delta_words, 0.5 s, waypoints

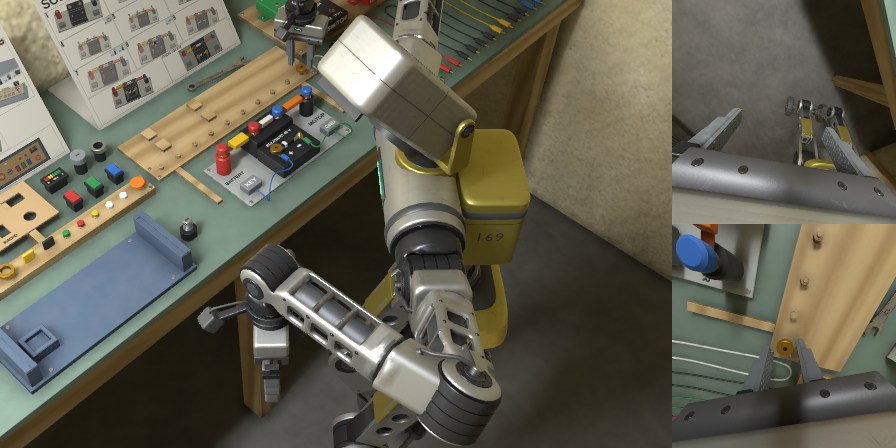R -30 1364 1631, 0 100 0, -97 0 24, 32. L -50 1163 718, 0 100 0, -5 0 100, 110. Base. Camera 2279, 3 76 64, 100 -4 0

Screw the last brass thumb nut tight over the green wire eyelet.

R right 1 down 3 away 8 ccw 4 L right 0
